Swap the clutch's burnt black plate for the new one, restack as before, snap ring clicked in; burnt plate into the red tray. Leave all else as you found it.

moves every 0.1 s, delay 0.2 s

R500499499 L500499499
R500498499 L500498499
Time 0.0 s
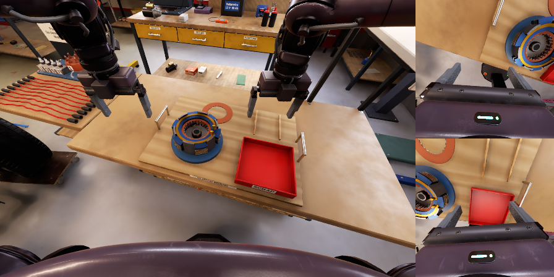C552 R550583335500600500600500496110e593501273 L446578332500600500600500496110e403501270

R500494499e499495502 L500494499e502495502
R501489498e499489502 L501488498e501489502
R501484498e499484502 L501484498e501483503
R500479498e498481502 L500480498e502480503
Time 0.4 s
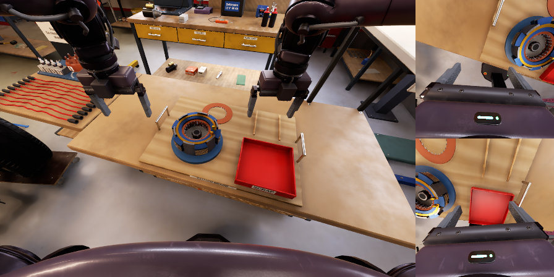C552 R550582335500600500600500496110e593502273 L446578332500600500600500496110e403502269

R500475499e497479502 L500475499e503478502
R500475499e497479501 L500474499e503478502
R500476499e497479501 L500476499e503479502
R501480499e498481502 L500480499e502480502
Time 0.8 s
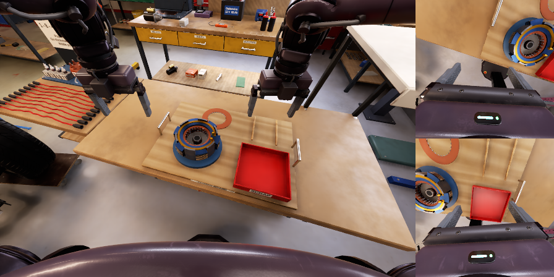C552 R550581335500600500600500496110e593502273 L446577332500600500600500496110e403502269

R501481499e499482503 L501481499e502481503
R500480499e498481502 L501479499e502480503
R500480499e498480502 L500480499e502480502
R500480498e498481502 L500480498e501480502
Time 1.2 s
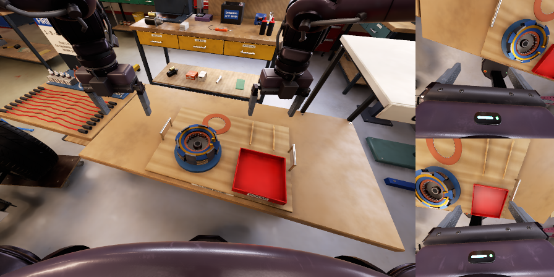C552 R550581335500600500600500496110e593500273 L446576332500600500600500496110e403501269

R500481498e499481503 L500480498e501481503
R500478498e498480502 L501478498e502479503
R501479499e498480502 L501480499e502480503
R501480499e498481502 L500480499e502480503
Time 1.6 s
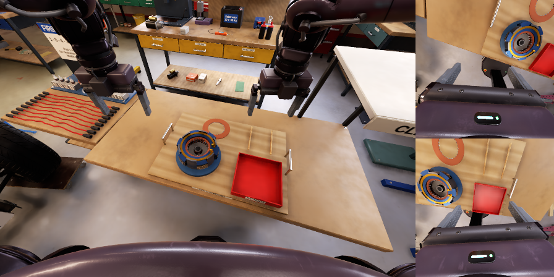C552 R550581335500600500600500496110e593501273 L446576331500600500600500496110e403502269

R500481499e498481503 L500480499e502480502
R500480498e498481502 L500479498e502480502
R500479498e498481502 L500480498e502480502
R501480498e499481503 L501480498e502481503
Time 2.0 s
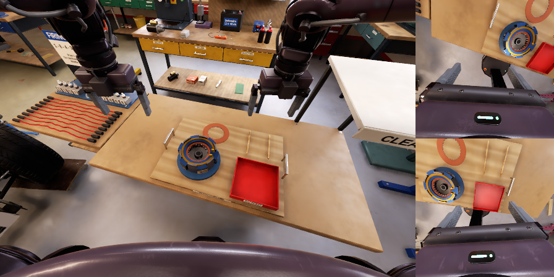C552 R550581335500600500600500496110e593501272 L446576332500600500600500496110e403502269

R500480499e498481503 L501479499e502480503
R500481499e498481503 L500480499e502480503
R500484499e499482503 L500484499e501481503
R501489498e499486504 L500490498e500486504
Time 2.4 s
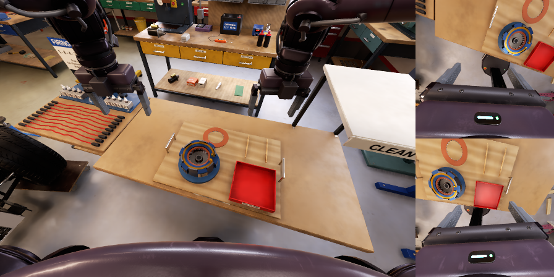C552 R550581335500600500600500496110e593501273 L446576332500600500600500496110e403502269

R501494498 L500495498
hold
R500499499
L501498499
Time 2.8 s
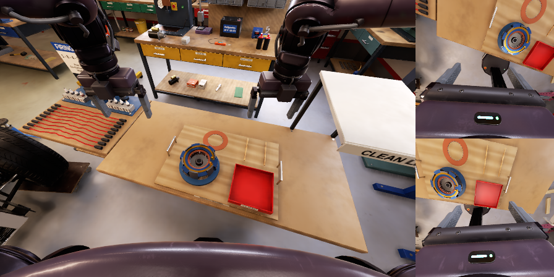C552 R550583335500600500600500496110e593501273 L446578331500600500600500496110e403501270

hold
hold
B501504502
B502514506
B504526511
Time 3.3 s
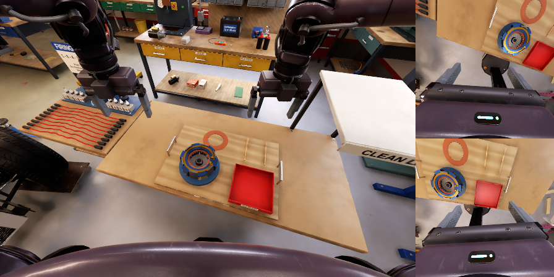C552 R550583335500600500600500496110e593501273 L446578331500600500600500496110e403501269

B505537516
B506546521
B506552523
B507554524
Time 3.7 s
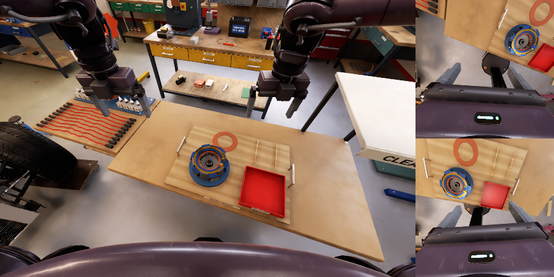C552 R548583335500600500600500496110e590501273 L444578332500600500600500496110e400502269

B507552523
B506547521
B505540518
B504531514
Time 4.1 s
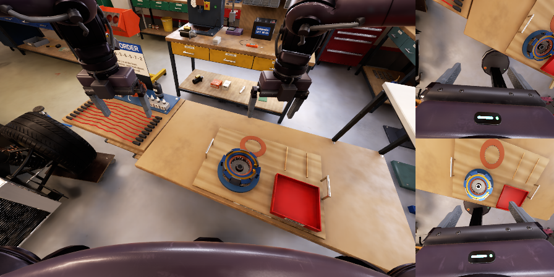C552 R550583334501600500600499496110e595501272 L446578331500600500600500496110e404501269

B503521510
hold
hold
hold
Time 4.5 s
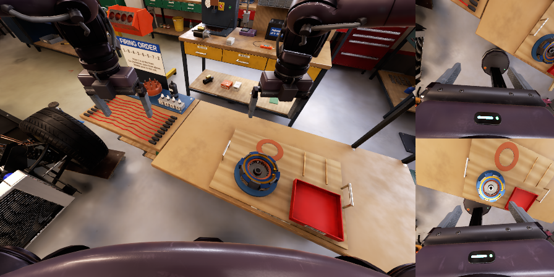C552 R551583334501600500600499496110e596501272 L447578331500600500600500496110e406501269

hold
hold
hold
hold
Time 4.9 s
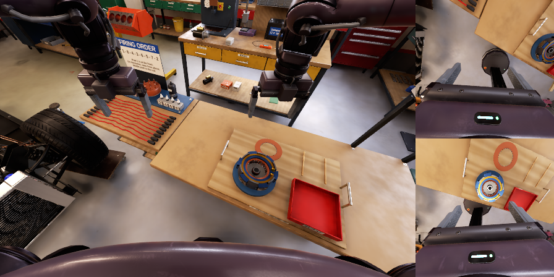C552 R549583335500600500600500496110e592501273 L446578331500600500600500496110e401501270

hold
hold
hold
R504503497500498500460
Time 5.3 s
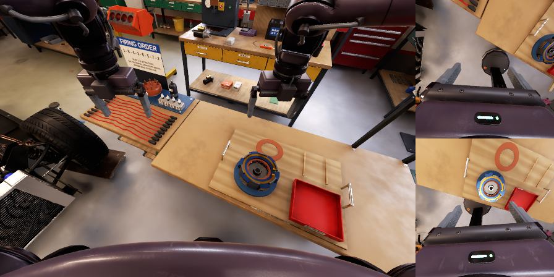C552 R550583335500600500600500496110e594501273 L446578331500600500600500496110e403501269

R505507496500495500460
R507514495500490500460
R509520493500486500500
R512524491500484500500
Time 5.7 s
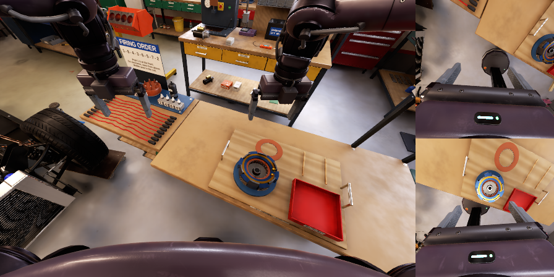C552 R551585334500600500600500501110e594501273 L446578331500600500600500496110e403501269

R514526490500482500460
R515527490500481500460e516516502
R515527490500482501500e519522504
R514527491500482500500e518522504
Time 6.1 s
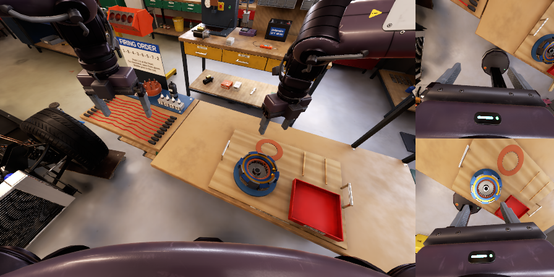C552 R556596331501600500596500528070e599505272 L446578331500600500600500496110e403501269

R514526491501482500500
R514526490500482500500e514519501
R513526490500481500500e514520501
R513527490500481500500e514522501
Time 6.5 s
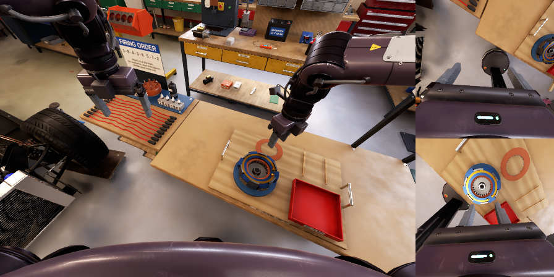C552 R563609327500600500585500553046e608514272 L446578331500600500600500496110e403501269

R514527491500482500500e513522500
R514527491500482500500e512524500
R513527491501483500500e511521498
R511528492501485500500e510523499
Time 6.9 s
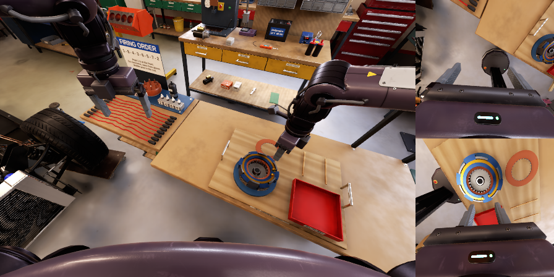C552 R570623323500600499563501578046e616526271 L446578331500600500600500496110e403501269

R509529493500487499500e507522502
R506526495500491499500e504520504
R503521497500496500500e502516504 L499500499
R501515498500499500500e500509504
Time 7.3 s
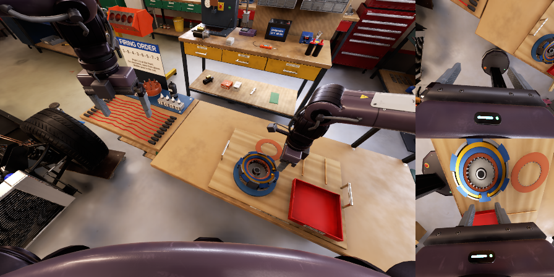C552 R573634320500600500548500588046e619534271 L446578331500600500600500496110e402501270

R500509499
hold
hold
hold
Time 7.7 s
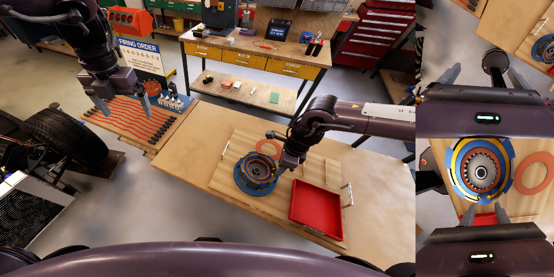C552 R574640320500600500546500589046e620538272 L446578331500600500600500496110e402501269

hold
hold
R499499498
hold
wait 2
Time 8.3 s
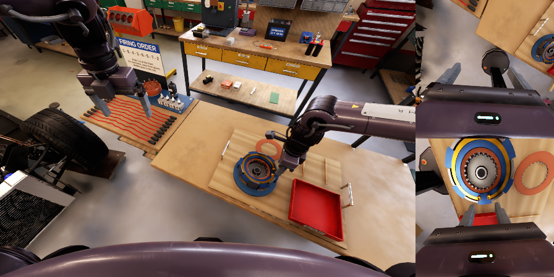C552 R574640320500600500546500589046e620538272 L446578331500600500600500496110e402501269

R498501499500499500500
R496504499500498500500
R494510500500498500500e498509507
R493515501500498500500e497514509
R496516500e498512507
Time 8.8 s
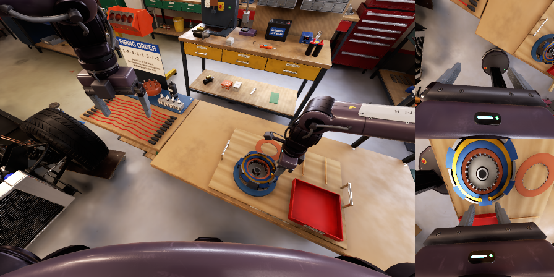C552 R573641320500600500544500590046e619539273 L446578331500600500600500496110e402501270

R499514499e498511505
R500510499e499510503
R500506498501500500460e499509502
R500502499501500500460e500505501
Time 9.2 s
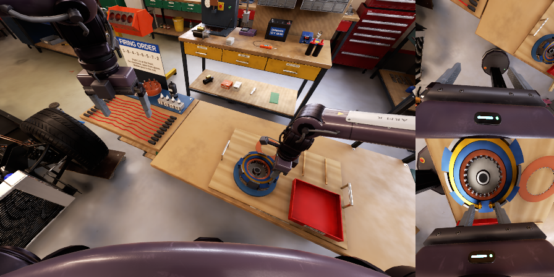C552 R572648320500600499543500590046e619544275 L446578331500600500600500496110e403501269

R500501499500499500460
hold
R499500499500500500500
R499499498500500500466
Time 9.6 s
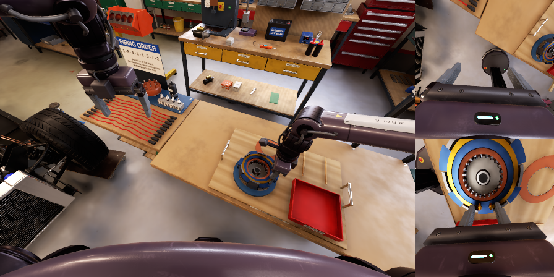C552 R572650321500600500542500591040e619547275 L446578331500600500600500496110e402501270

hold
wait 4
R499494498
R499487498
R498477498
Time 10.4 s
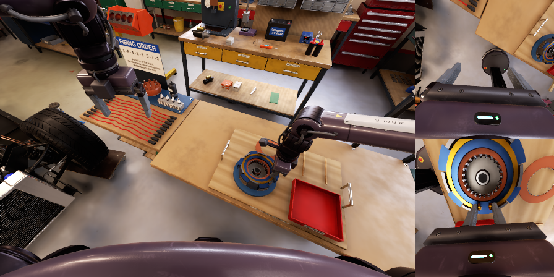C552 R572649320501600500542500591033e619546275 L446578331500600500600500496110e402501269

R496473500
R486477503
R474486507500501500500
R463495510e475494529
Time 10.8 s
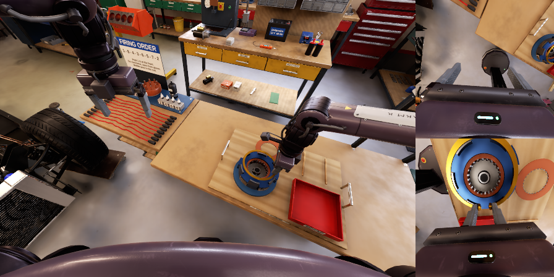C552 R570640321500600500542500591033e620544274 L446578331500600500600500496110e402501270

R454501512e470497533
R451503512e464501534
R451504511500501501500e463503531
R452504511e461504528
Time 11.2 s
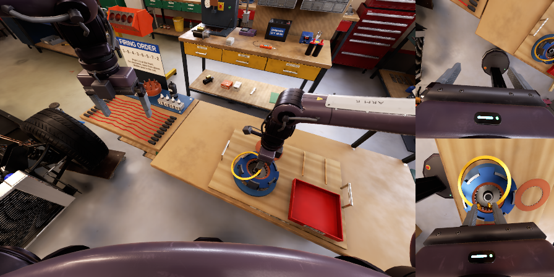C552 R553639326501600500543500590034e610542284 L446578331500600500600500496110e403501269

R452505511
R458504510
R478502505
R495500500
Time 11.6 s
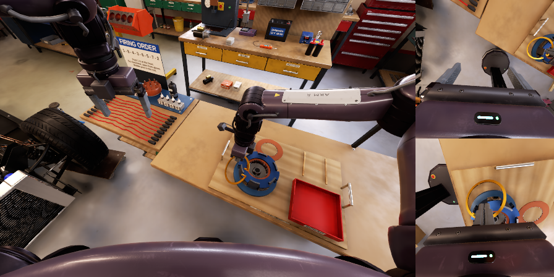C552 R532641331500600500544500590000e593543297 L446578331500600500600500496110e403501269

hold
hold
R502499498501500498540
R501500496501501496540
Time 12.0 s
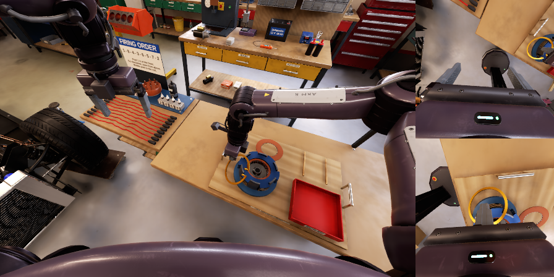C552 R528641332500600500544500590000e589544300 L446578331500600500600500496110e403501269

R503500494502502493540e484493505
R505500491502503489540e478486506
R506499489503504486531e469484507
R507499487504505484500e462485507
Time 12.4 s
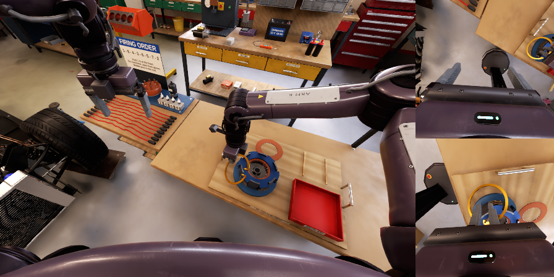C552 R529642331508600502545495589022e585543301 L446578331500600500600500496110e403501269

R508499486504505483500e458487506
R508499486504505483500e456490504
R508499487504505483500e455491501
R508499487504504484500e454495499
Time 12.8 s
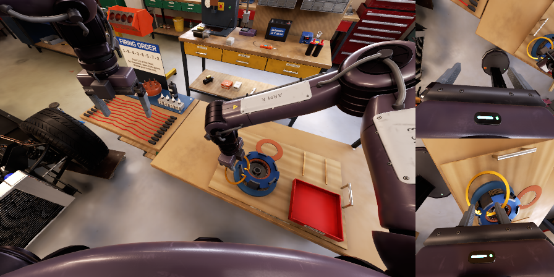C552 R532642325533594505549478585045e570536304 L446578331500600500600500496110e403501269

R508500489504504485500e457498497
R508502491503504487500e461503496
R507504493502503489500e467507496
R506504496502502491500e474507496
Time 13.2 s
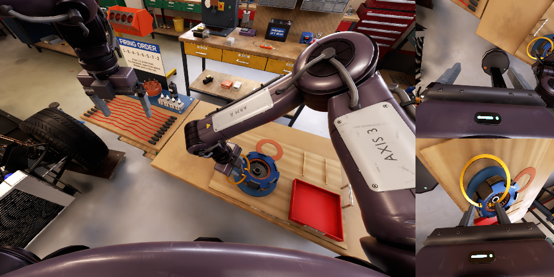C552 R536642320557582508547460579045e547533303 L446578331500600500600500496110e403501269

R504503497502502494500e480504496
R502501498501501497500e486501496
Re493500498
hold
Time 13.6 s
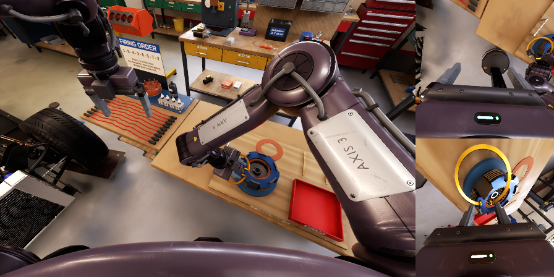C552 R537643319565576508544454577045e538535301 L446578331500600500600500496110e403501269

hold
hold
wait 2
R502500498
R503500498
